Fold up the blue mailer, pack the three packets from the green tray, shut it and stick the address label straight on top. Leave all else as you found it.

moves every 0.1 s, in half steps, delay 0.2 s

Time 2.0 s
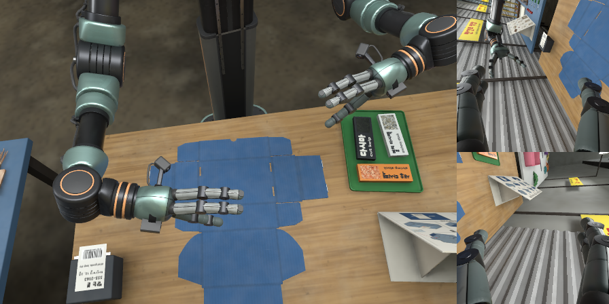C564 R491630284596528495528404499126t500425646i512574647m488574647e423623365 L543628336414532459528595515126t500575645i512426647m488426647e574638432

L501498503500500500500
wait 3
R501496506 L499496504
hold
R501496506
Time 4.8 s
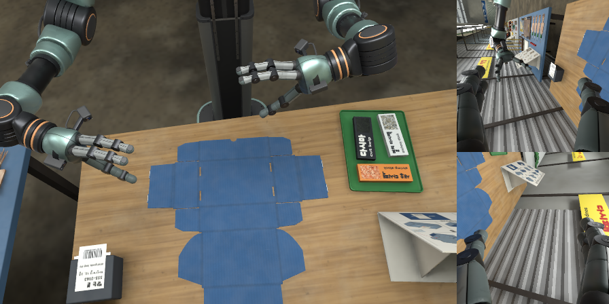C564 R445629305592528473526404492126t500425646i512574647m488574647e397623399 L507627344407531481531595506126t500575645i512426647m488426647e560638429

R499498504 L499498504
R498504506e501506498 L498504506e499506497
R499514504e502516497 L499514504e499516497
R501524503e502526497 L501526503e499528497
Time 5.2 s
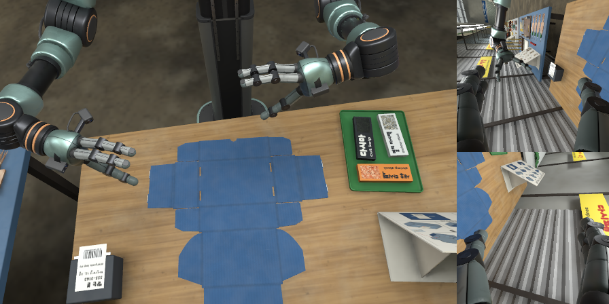C564 R445629304592528473527404492126t500425646i512574647m488574647e397624399 L507628343407531481530595506126t500575645i512426647m488426647e560639429

R502532501e502534497 L502534501e499536497
R502540501e502540497 L502542501e499540497
R501548503e504544498 L502548501e498542499
R501554503e504546498 L501552503e499544502
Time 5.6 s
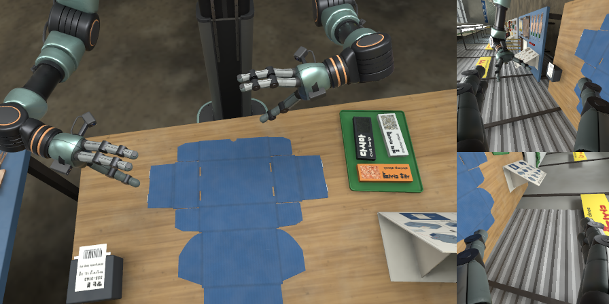C564 R445636304592528473527404492126t500425646i512574647m488574647e398631399 L507634343407531481530595506126t500575645i512426647m488426647e560645429

R501548503e504544498 L499546504e498544499
R501540503e502542497 L501542503e499542497
R501538503e502542497 L501540503e499542497
R501540503e502542497 L502542501e499542497
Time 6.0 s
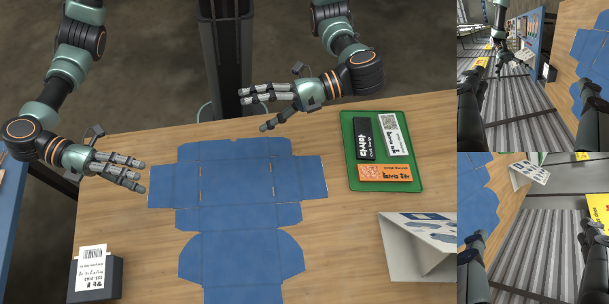C564 R445646304592528473526404492126t500425646i512574647m488574647e398640399 L507644343407531481530595506126t500575645i512426647m488426647e559655430

R501540503e502542497 L501540503e499542497
R501540503e502542497 L501540503e499542497
R501544503e502544497 L501544503e499544497
R501542503e502544497 L501542503e499544497
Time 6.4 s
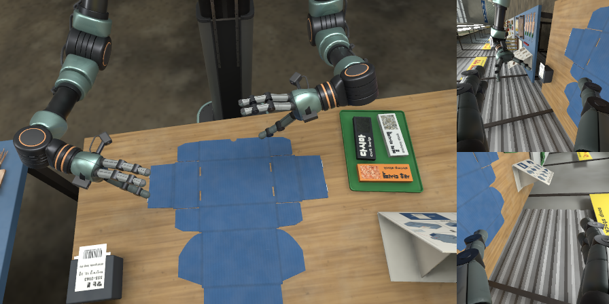C564 R445655304592528473526404492126t500425646i512574647m488574647e398649399 L507653343407531481530595506126t500575645i512426647m488426647e559663430

R501540503e502542497 L501540503e501544496
R501540503e502542497 L501540503e499542497
R501540503e502542497 L501542503e499542497
R501542503e502542497 L502542501e499542497
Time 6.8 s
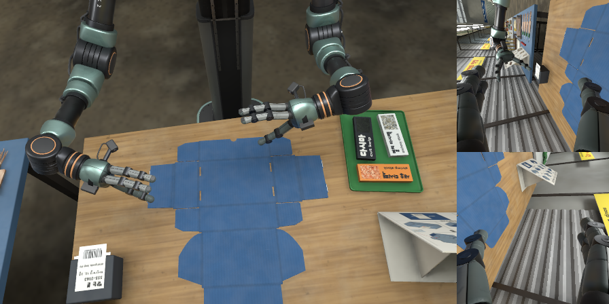C564 R445664304592528473527404492126t500425646i512574647m488574647e398658399 L507662343407531481530595506126t500575645i512426647m488426647e559673430

R501540503e502542497 L502540501e499542497
R501542503e502542497 L501542503e499542497
R502538501e502542497 L501540503e499542497
R502538501e502542497 L501538503e499542497
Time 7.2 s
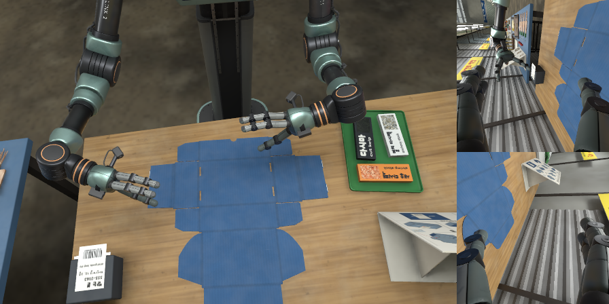C564 R445673304592528473527404492126t500425646i512574647m488574647e398667399 L507671343407531481530595506126t500575645i512426647m488426647e559681430

R501542503e502544497 L501542503e499544497
R501544503e501544498 L501544503e499544497
R501544503e501544498 L501544503e499544497
R501538503e501542498 L502538501e499542497
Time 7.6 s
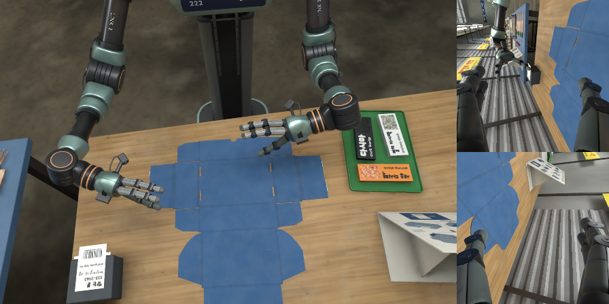C564 R445682304592528473527404492126t500425646i512574647m488574647e398676399 L507680343407531481530595506126t500575645i512426647m488426647e559690430

R501540503e501542498 L502540501e499542497
R501540503e502542497 L501540503e499542497
R501538503e502542497 L501538503e499544497
R502528501e501540496 L501528503e500542493
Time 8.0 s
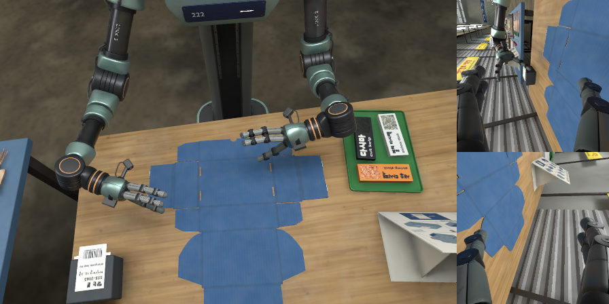C564 R445691304592528473527404492126t500425646i512574647m488574647e398685399 L507689343407531481530595506126t500575645i512426647m488426647e559699430

R501518503e499530497 L501520503e500532493
R501508503e499514497 L501510503e501516496
hold
hold
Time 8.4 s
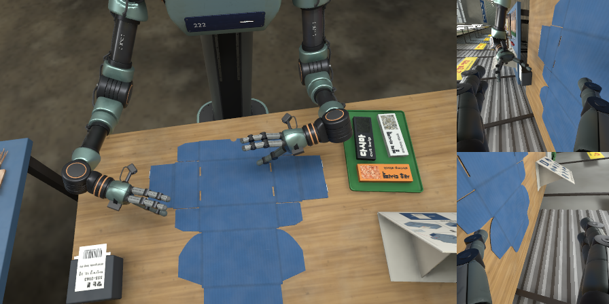C564 R445696304592528473527404492126t500425646i512574647m488574647e397691399 L507695343407531481530595506126t500575645i512426647m488426647e560706429

hold
hold
R502518501 L490524501
R502534504 L479546498
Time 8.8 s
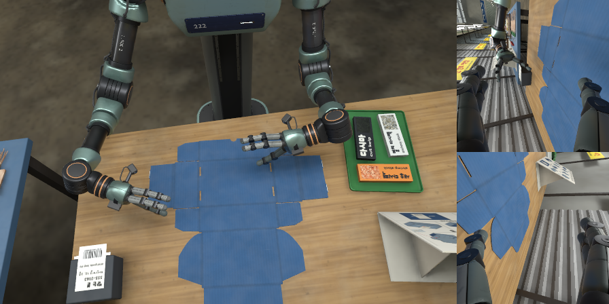C564 R445697304592528473527404492126t500425646i512574647m488574647e397691399 L507695343407531481530595506126t500575645i512426647m488426647e560706429

R502542504 L472562498
R502538504 L475562498
R502524504 L486556500
L496542502
